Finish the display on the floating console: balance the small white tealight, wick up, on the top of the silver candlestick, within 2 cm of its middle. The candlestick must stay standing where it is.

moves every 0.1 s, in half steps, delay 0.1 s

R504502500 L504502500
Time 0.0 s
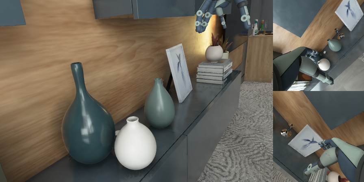C519 R584509475500600499421501561081t513490603i518589604m503590605r489590602e670439462 L548503368499600500579500439081t513510603i518411604m503411605r489410602e619432378

Lm500501500
Li498500500m500516499r500509501
Li497500500m500537488r500536496
Li496500500m501547468r502554473
Li497500500m502536463r502545457
Lm501517472r502522462
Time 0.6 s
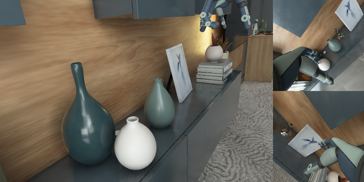C519 R584509475500600499421501561081t513490603i518589604m503590605r489590602e670439462 L549504368499600500579500439063t513510603i514411604m504459578r491463579e619432378

Li499500500m501504488r501504480
Lm500501494r500501493
Lm500500496r500500496
R502504499 L502504499r500499496
R502512499e502508495 L502512499e507508497
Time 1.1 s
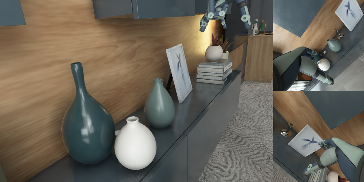C519 R584509475500600499421501561081t513490603i518589604m503590605r489590602e670439462 L549504368499600500579500439061t513511603i513411604m505463563r491467557e619432378

R503524501e505520496 L502524499r500499499e508520498
R504536500e505530496 L503534501e508532498
R504544500e503536497 L503542501e508536498
R503552501e501540497 L503552501e504540500
R503554501e501540497 L504554500e502540499
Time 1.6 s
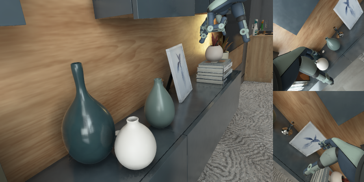C519 R584519475500600499421501561081t513490603i518589604m503590605r489590602e670448462 L548513368499600500579500439061t513511603i513411604m505463562r491466556e618441378

R502548499e503538497 L504550500e505538497
R504544498e503538497 L502544499e507538497
R504542498e505538496 L502542499e508538498
R504544500e505538496 L504542498e508538498
R503542501e505536496 L503540501e510538498
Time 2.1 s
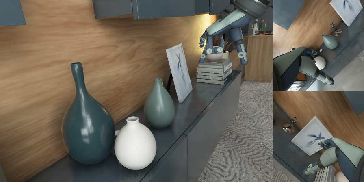C519 R584530475500600499421501561081t513490603i518589604m503590605r489590602e669458462 L548525368499600500579500439061t513511603i513411604m505463562r491466556e618450378

R503542501e505536496 L503542501e508538498
R503540501e505536496 L503540501e508538498
R503542501e505536496 L502542499e508538498
R502542499e505536496 L502542499e508538498
R504542498e505536496 L504544500e508538498
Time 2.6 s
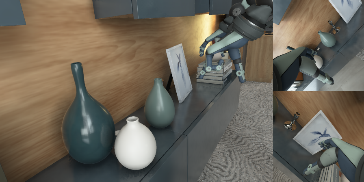C519 R584542475500600499421501561081t513490603i518589604m503590605r489590602e669471462 L548537368499600500579500439061t513511603i513411604m505463562r491466556e618464378

R502544499e503538497 L504544500e508538498
R503542501e505536496 L503542501e510538498
R503542501e505536496 L502542499e510538498
R504544500e505538496 L502542499e508538498
R504544500e505538496 L503542501e508538498
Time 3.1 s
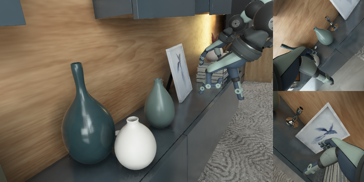C519 R584553475500600499421501561081t513490603i518589604m503590605r489590602e669482462 L549548368499600500579500439061t513511603i513411604m505463562r491466556e618475378

R503536501e506536493 L503538501e512536497
R502526499e507530492 L503526501e514530496
R502514499e506514493 L502514499e512516497
hold
hold
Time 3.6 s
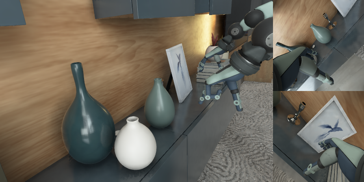C519 R584558475500600499421501561081t513490603i518589604m503590605r489590602e670489461 L548553368499600500579500439061t513511603i513411604m505463562r491466556e619482377

hold
hold
hold
L492506506499502503500t500497501i500503501
L479510512497504503500t500493501i500507501
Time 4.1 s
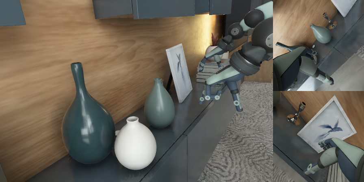C519 R584559475500600499421501561081t513490603i518589604m503590605r489590602e670489461 L548554369499600500579501438060t513510603i513412604m505463562r491466556e618482378

L464514521496508506500t500490501i500510501
L449518528493510510500t500489500i500510500
L435522535492512512500t500490500i500505500
L423524542491514515500t500496500i500506500
L414528548490516516500t500498500i500502500
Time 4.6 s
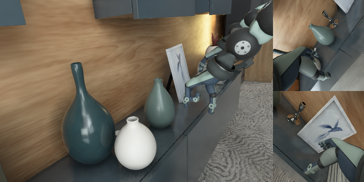C519 R584559475500600499421501561081t513490603i518589604m503590605r489590602e670489461 L532558377490599494572503431040t513496604i513424605m505463562r491466556e609488380

L411530550489518518500t500492500i500509500m500500499r500500499
L409530551489518518500t500499500i500501500m501500500r501500500
L409530551488518521500t500496500i500505500r500500499
L408530554488518521500t500502500i500498500r500500501
L408532554486518522500
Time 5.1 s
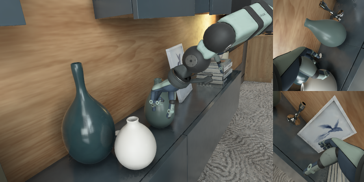C519 R584559475500600499421501561081t513490603i518589604m503590605r489590602e670489461 L509565389474596487560505420033t513492605i513430605m506463562r492466555e597498383

L409534551487520524500m499500500
L411534550486522526500
L416534548486522526500
L425534543485520525500
L442530531487518524500
